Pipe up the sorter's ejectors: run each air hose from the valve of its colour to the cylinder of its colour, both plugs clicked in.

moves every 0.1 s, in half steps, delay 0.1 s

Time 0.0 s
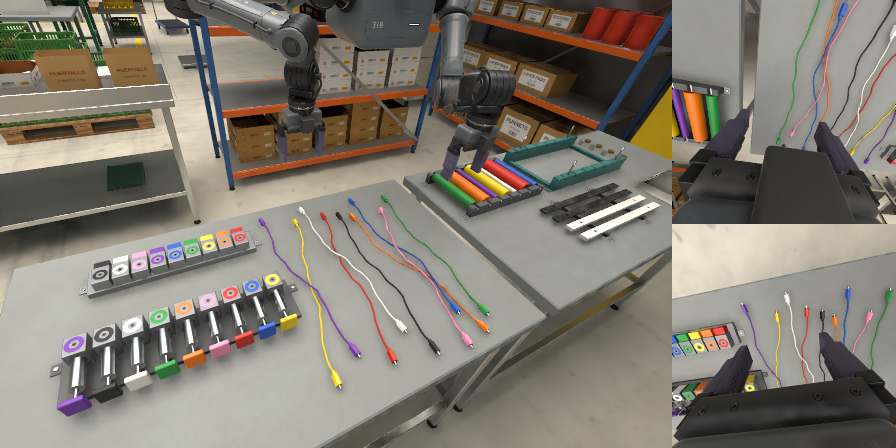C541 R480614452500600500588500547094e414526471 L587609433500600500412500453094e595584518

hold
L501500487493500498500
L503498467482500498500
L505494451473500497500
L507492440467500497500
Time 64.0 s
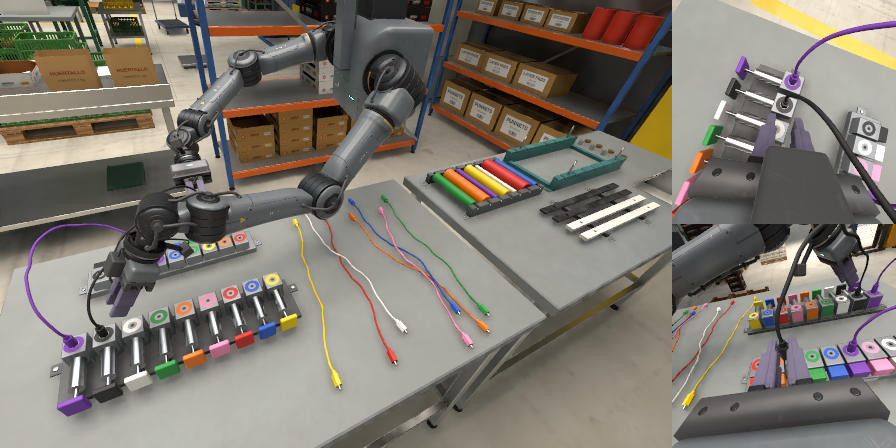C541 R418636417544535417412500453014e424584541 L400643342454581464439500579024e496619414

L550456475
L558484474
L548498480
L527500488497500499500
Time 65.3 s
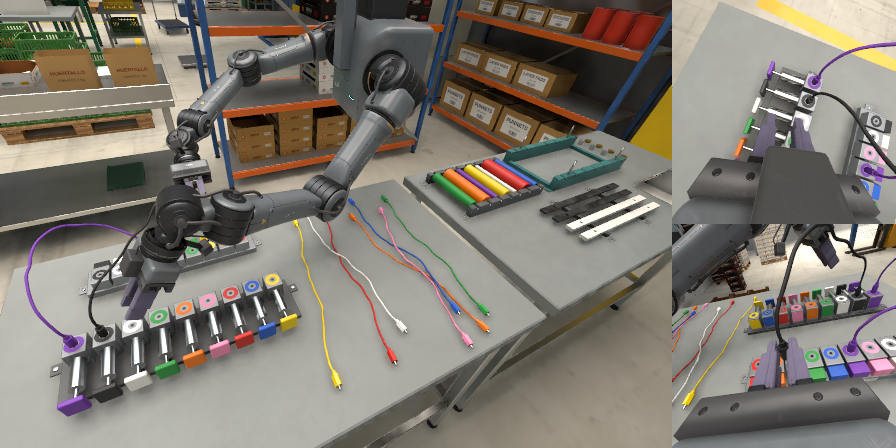C541 R418636417544535417412500453014e424584541 L415633335454581464439500579024e498621413

R491500510 B500500506
R490500512500504500500 B500500507
R488500513 B500500508
R487500516498504501500 B500500509
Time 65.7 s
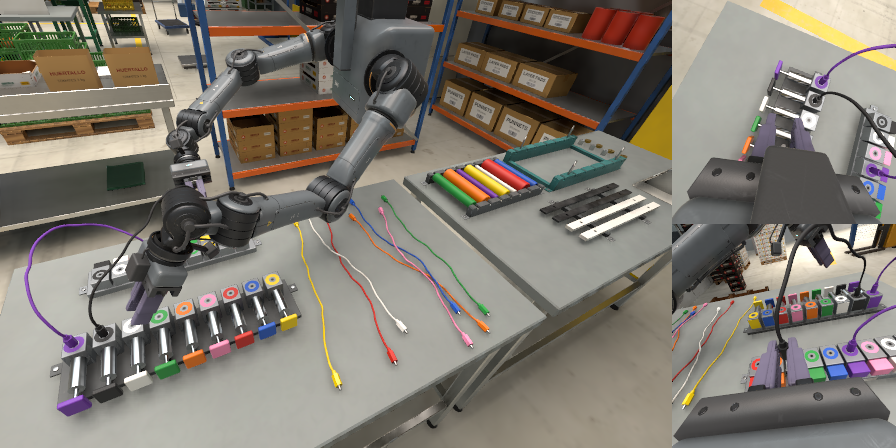C541 R418636417544535417412500453014e423584542 L419633332455581463437500578024e500621413

R483500517500504500500 B500500511
R484500519500504500500 B500500512
R480500520500506500500 B500500513
R479500523500506500500 B500500514
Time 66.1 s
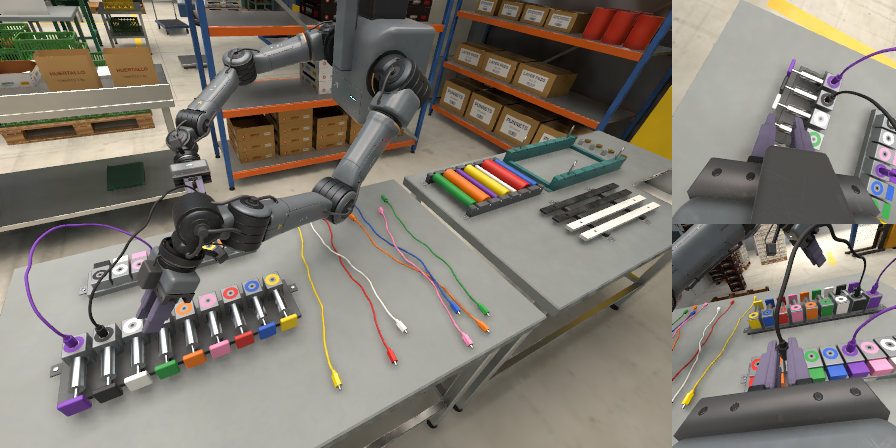C541 R418636417544534417412500453014e420584543 L425633329456581462435500576024e504621412

R478500526500506500500 B500500515
R478500526499506498500 B500500517
R476500528499506498500 B500500518
R475500529500508500500 B500500518
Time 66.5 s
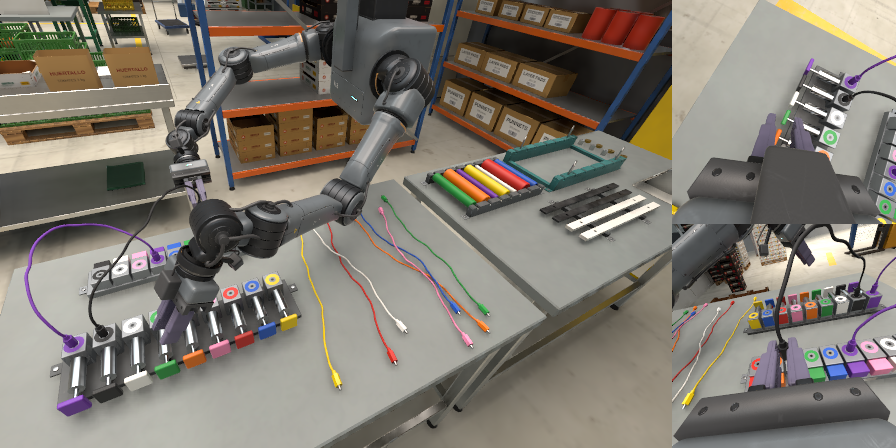C541 R418636417544534417412500453014e416583544 L435633323458581460431500572024e509621411

R471500530500508500500 B500500518
R472500532500508500500 B500501519
R472500534500508500500 B500501521
R470498533500508500500 B500500521
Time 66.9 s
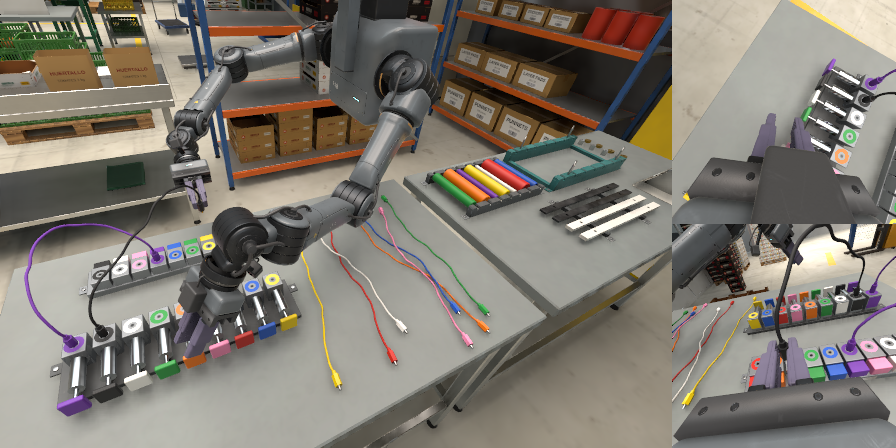C541 R418636417544534417411500454014e412583545 L447633318460581457426500568024e515621410

R468500535500508500500 B500500522
R467500538500508500500 B500500522
R468500535500508500500 B500500522
R468500535500510500500 B500500523
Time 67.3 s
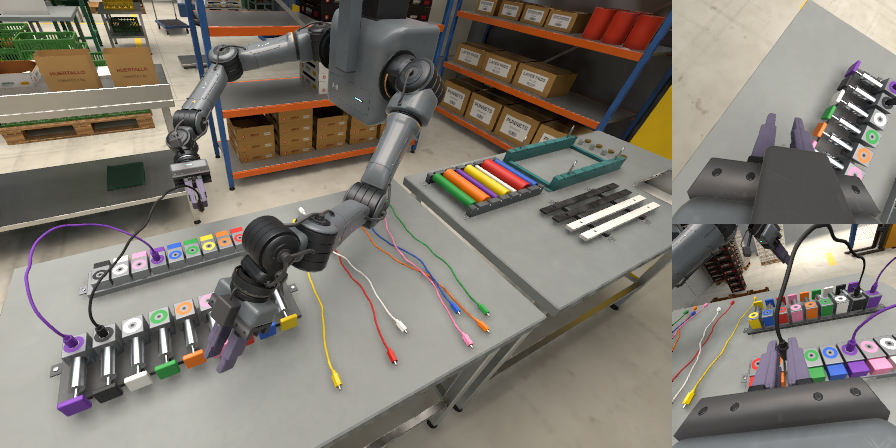C541 R418636417544534417412500453014e408582545 L462633313464581455422500563024e523621409

R465500539500510500500 B500500524
R465500539500510500500 B500500524
R465500539500510500500 B500500524
R465500539500508500500 B500500524
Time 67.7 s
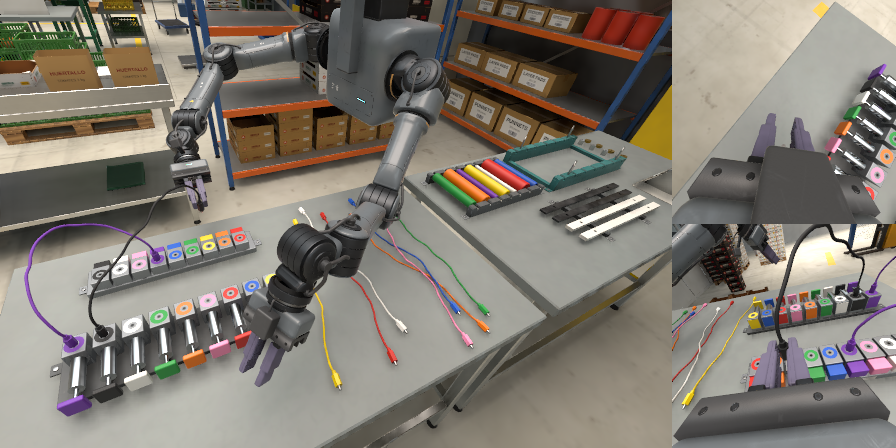C541 R417636417543534417411500454014e403582546 L477633308467581452418500557024e532621409

R465500539500508500500 B500501524
R465500539500510500500 B500501524
R467500538500510500500 B500500524
R466500541500510500500 B500500524
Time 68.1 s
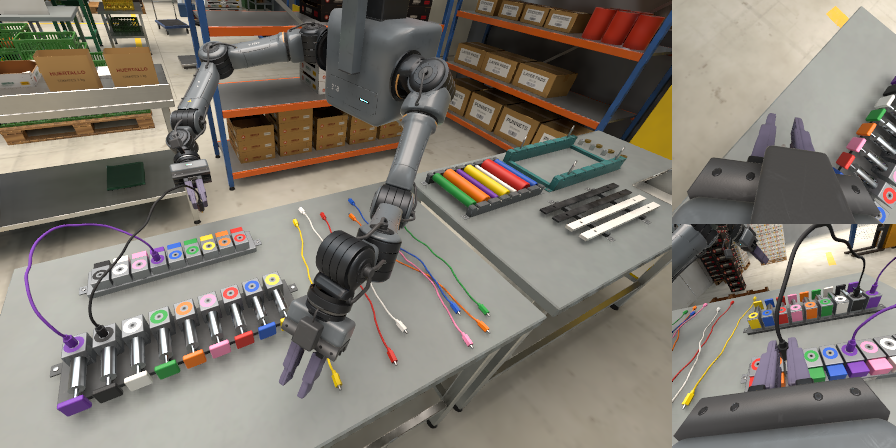C541 R418636417544534417411500454014e400581546 L494633304471581450413500550024e540621409

R464500539500510500500 B500500523
R467500538500508500500 B500500523
R469500537500508500500 B500500523
R467502536500510500500 B500500523
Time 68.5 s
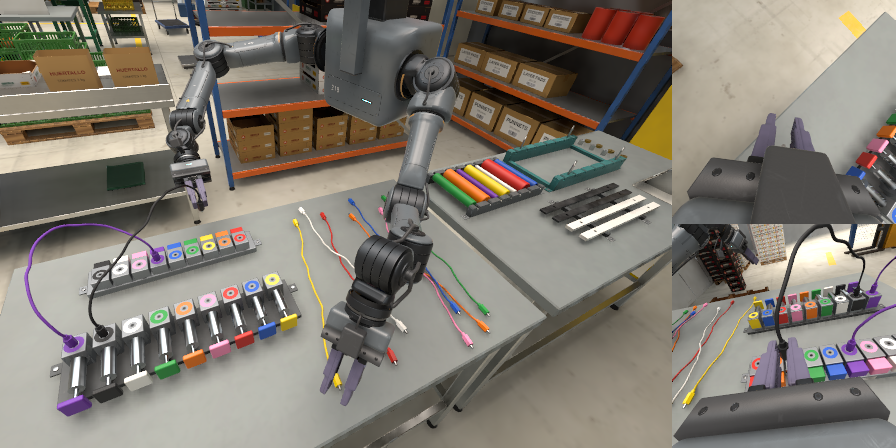C541 R417636418544534417412500453014e396580546 L510633302475581448410500544024e549621410

R468500535500510500500 B500500522
R470500535500508500500 B500500521
R470500533500508500500 B500501521
R472500532500508500500e496490536 B500501520
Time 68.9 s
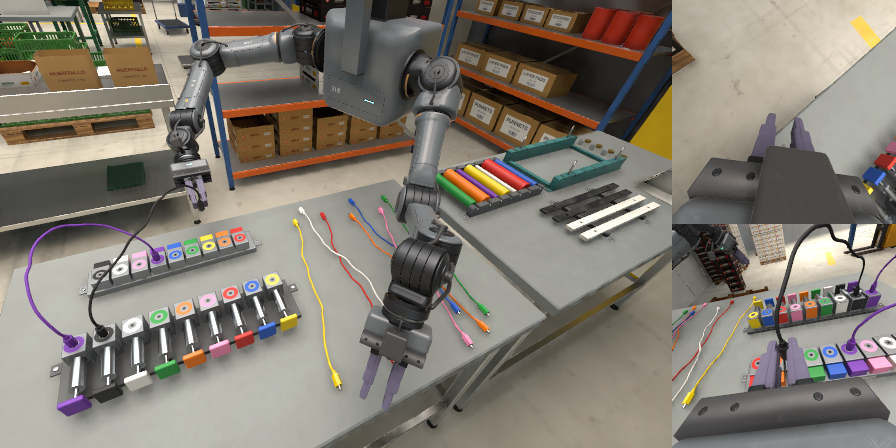C541 R417636418543535417411500454014e393580546 L525633302478581446407500537024e556621411

R473500531500508500500e497492531 B500500519
R473498530500506500500e497494533 B500500519
R473500530500506500500e498496529 B500500518
R476500526497506499500 B500500517
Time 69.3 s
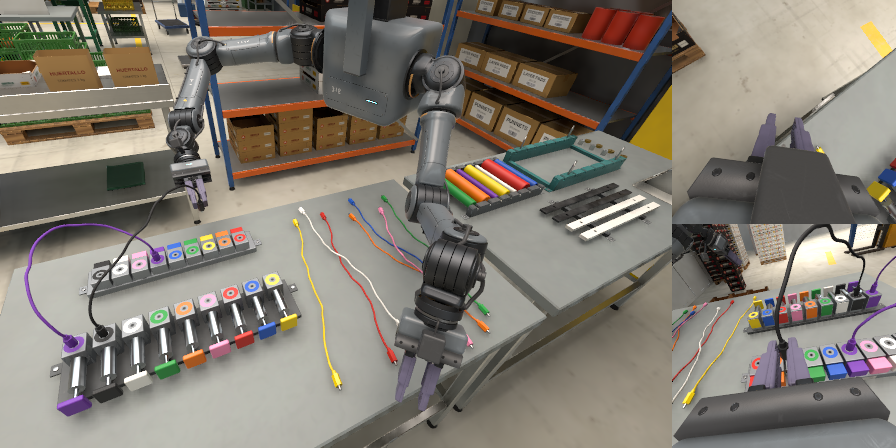C541 R417636418544535417412500453014e391578545 L538633302481581445405500532024e563621413

R478500526499506498500 B500500516
R479500525500506500500 B500500515
R481500522500506500500 B500500514
R482500520500506500500 B500500513
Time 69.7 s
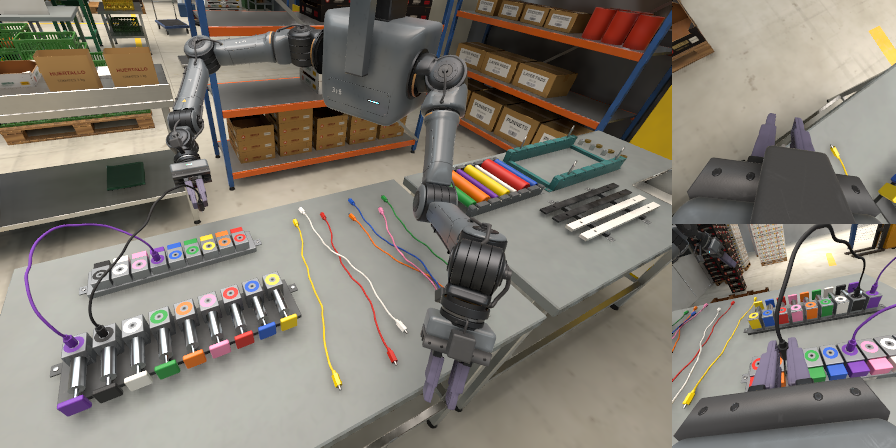C541 R418636418544534417412500453014e389578545 L548633302484581444404500527024e569621415

R483500517500504500500 B500500511
R485500516500504500500 B500500510
R487500516500504500500 B500500509
R490500512 B500500508
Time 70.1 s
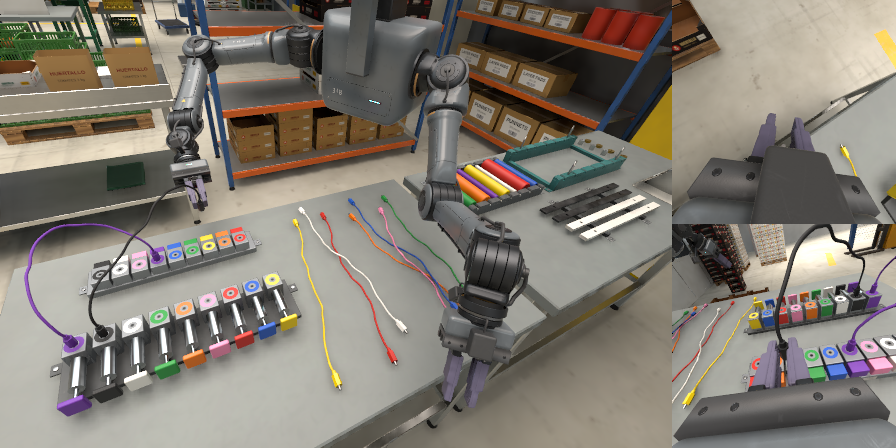C541 R417636418544534417411500454014e388577544 L556633303486581443403500524024e572621416

R491500510500502500500 B500500507
R492500507 B500500506
R494500507500502500500 B500500504
R496500506 B500500503
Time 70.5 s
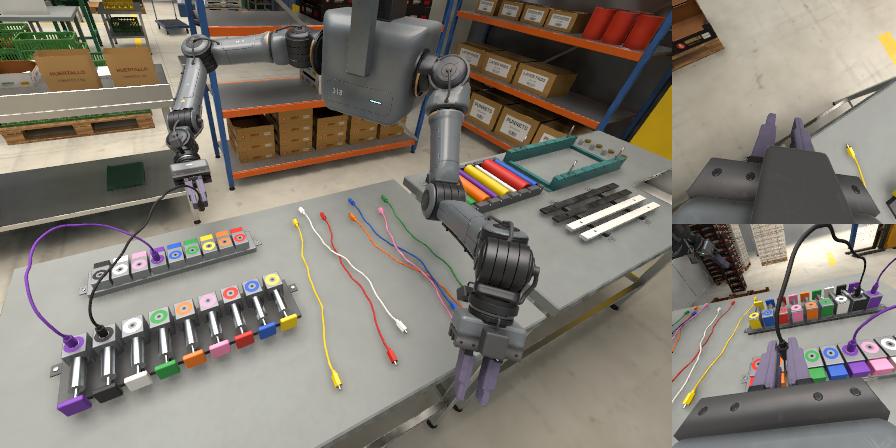C541 R418636417544534417412500453014e388577544 L561633304487581443402500522024e575621417

R497500503
hold
hold
hold
R500474500
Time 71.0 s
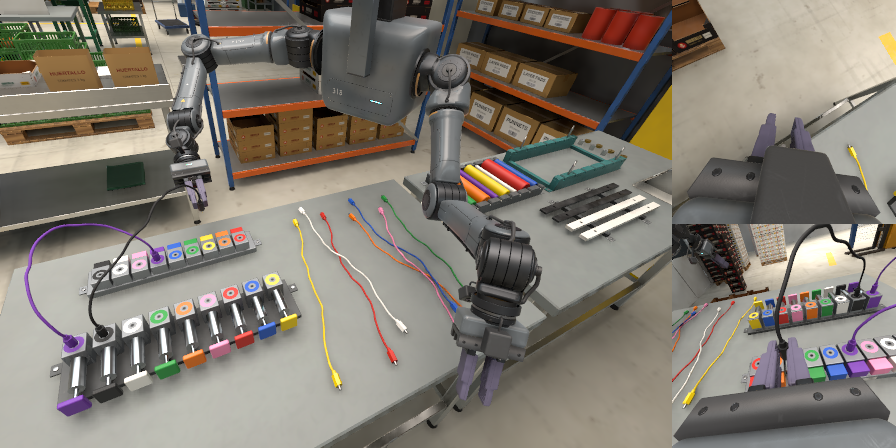C541 R417636418544534417412500453014e388577544 L562633304488581443402500521024e575621418

R495444498500502500500
R477420485503508501500
R456408469503516501500
R432420451503526503500
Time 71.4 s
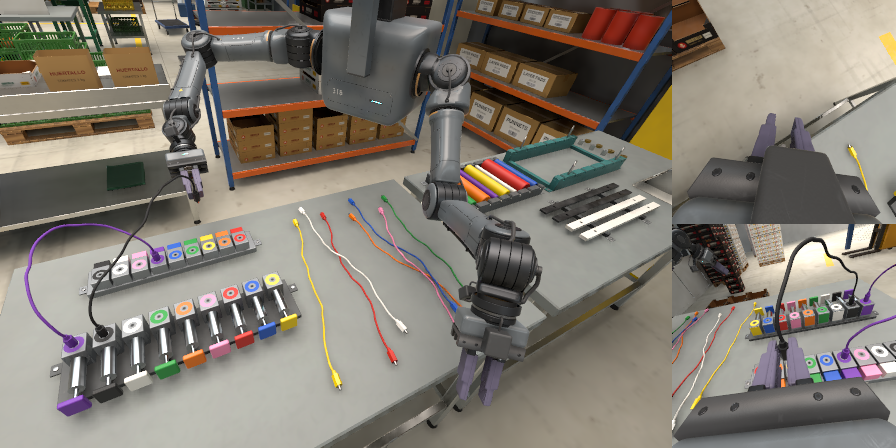C541 R415625416541535416410500456014e387573547 L562633304488581443402500521024e575621418

R412444437503534503500
R403468430503540501500e499486453
R396488428501544502500
R396510428499544503500
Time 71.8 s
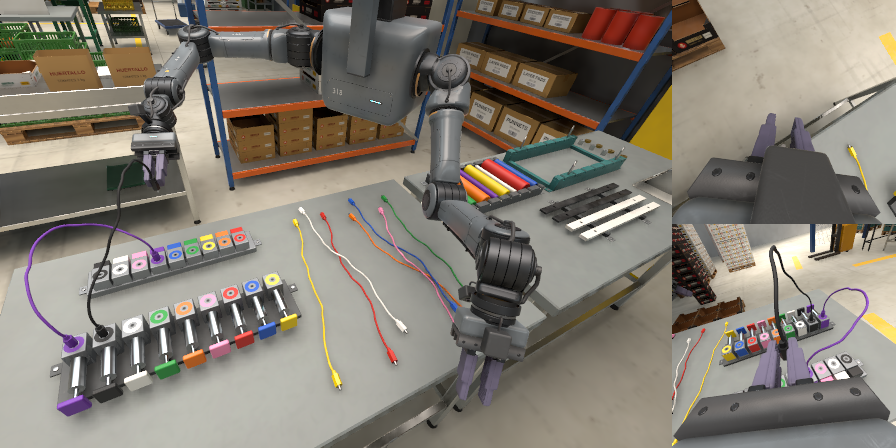C541 R397612403520537409402500479014e387568541 L562633304488581443402500521024e575621418

R400532433498542501500
R411556440496538500500
R426582451496530500500
R449604468496522500500
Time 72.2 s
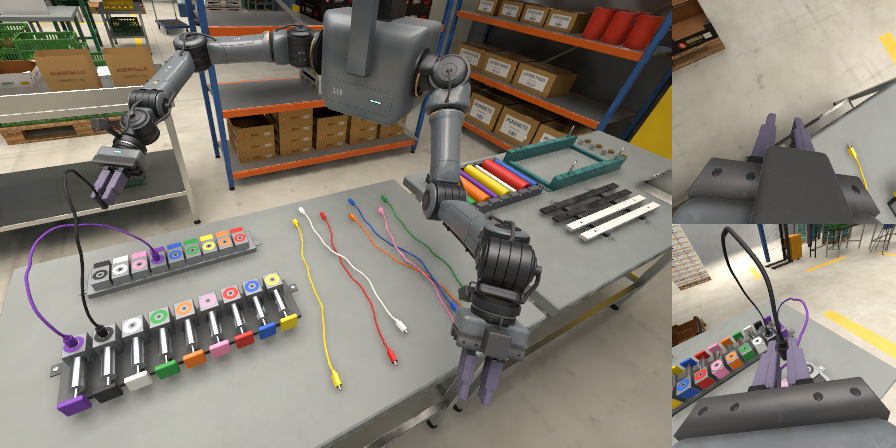C541 R375618388491536407400499509014e389573526 L562633304488581443402500521024e575621418

R471614479498514501500
R484604480e528552451
R491584476498502501500e531544448
R494552468
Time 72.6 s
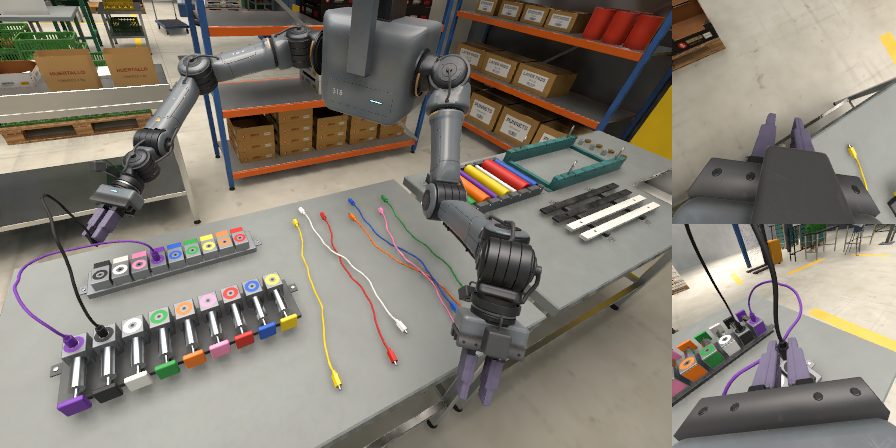C541 R367640382481535408402500520014e395585514 L562633304488581443402500521024e575621418

R496526467
R497508480
R498502494
hold
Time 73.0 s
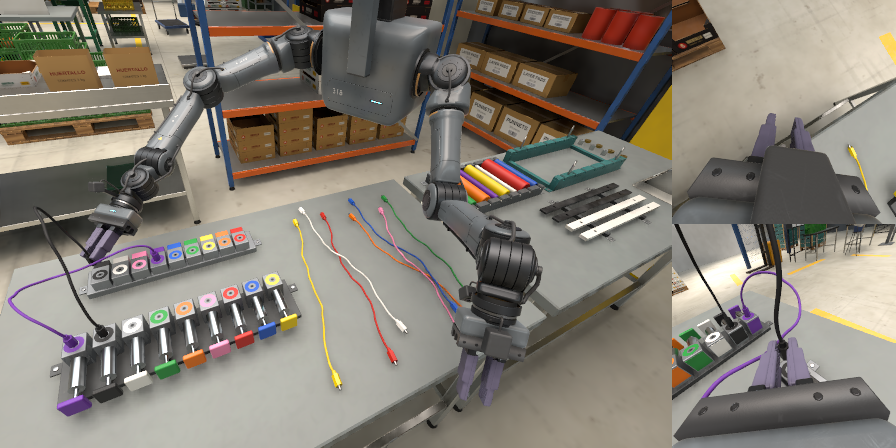C541 R366647376480534408402500521014e401590505 L562633304488581443402500521024e575621418

hold
R500500500
hold
hold
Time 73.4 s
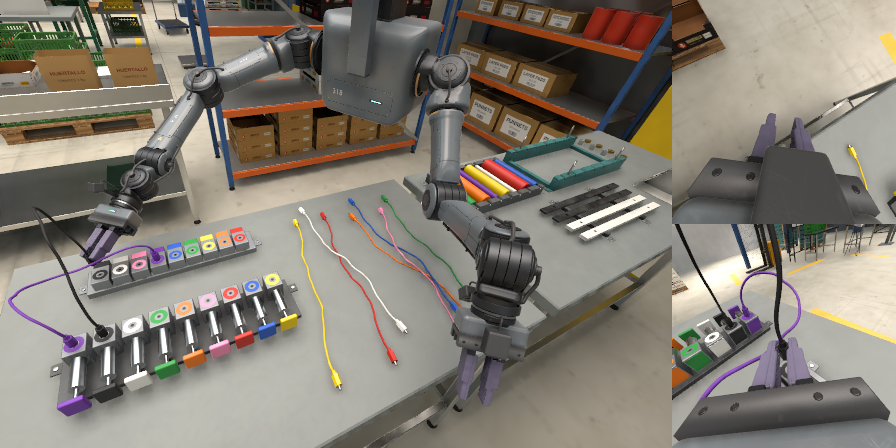C541 R366647376480534408402500521014e401590505 L562633304488581443402500521024e575621418

hold
R500516500502500499500
R498532501
R500530500
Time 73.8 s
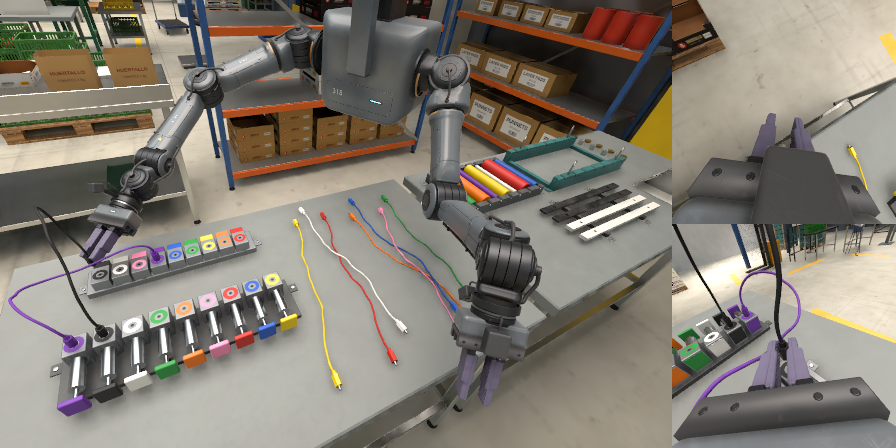C541 R366649376481534408402500521014e401591504 L562633304488581443402500521024e575621418

R502522499
R500514500
R500512500
R503516501502500499500
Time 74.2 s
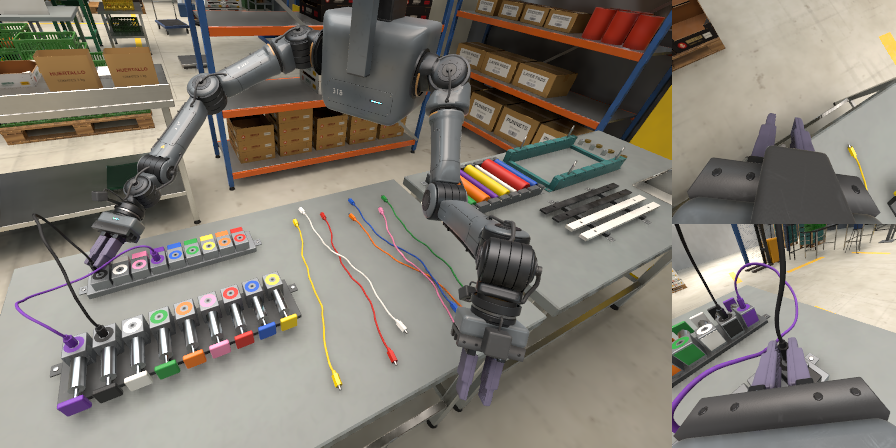C541 R366654376480535408402500521014e403594502 L562633304488581443402500521024e575621418

R503518503504500499500
R502516506
hold
hold
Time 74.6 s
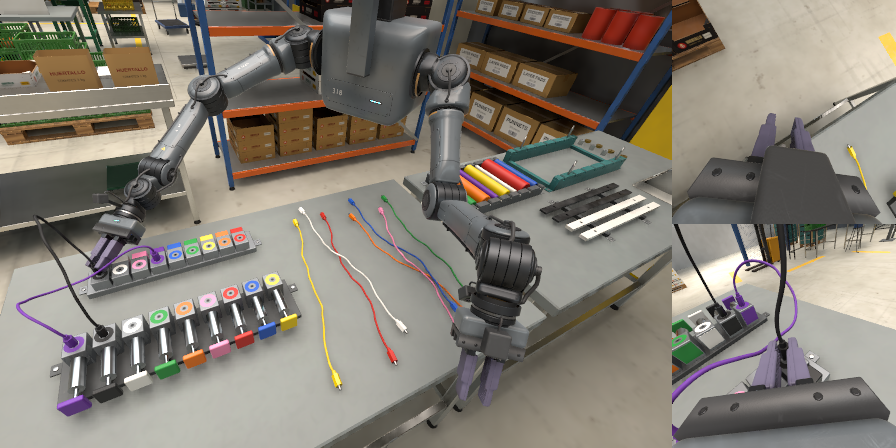C541 R366655376481535408402500521014e404595502 L562633304488581443402500521024e575621418

R505522507506502498500
R506532511507500497500
R509540514510500498500
R510550515512500498500
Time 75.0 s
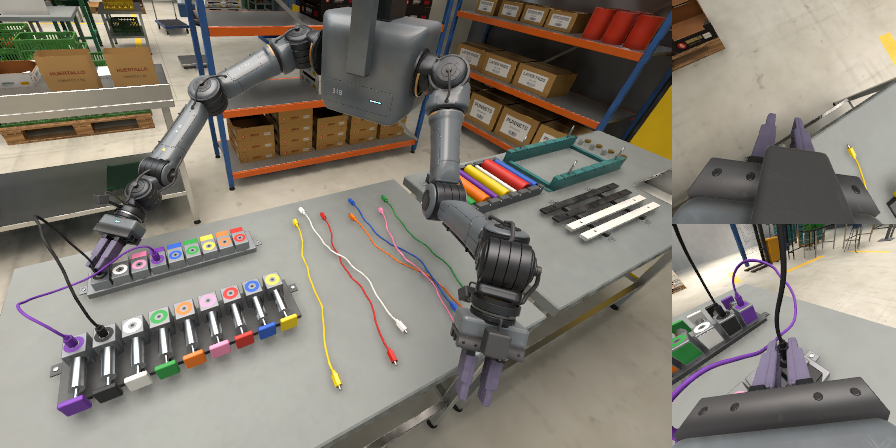C541 R366656376481535408402501521014e404596502 L562633303488581443402500521024e575621418

R511556517
R513554518514500497500
R512552519
hold
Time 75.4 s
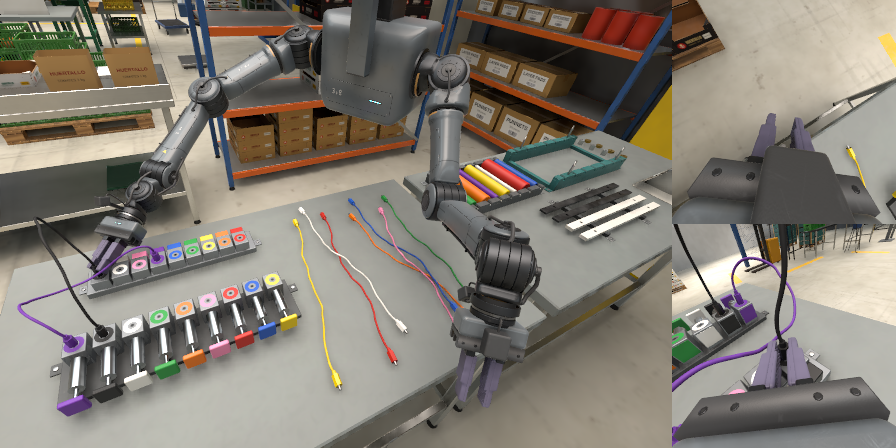C541 R366657376480535408402500522014e405597502 L561633303487581443402500521024e575621418

hold
hold
hold
R506526511506500500500
R501504502501500502500
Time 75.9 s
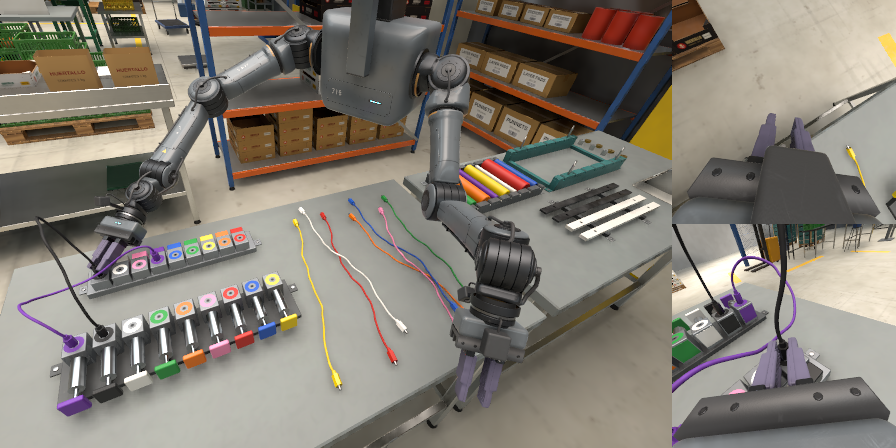C541 R366657376480535408402500521014e405597502 L561633303487581443402500521024e575621418

R497496499500500500500
R497492497500500500500
hold
hold
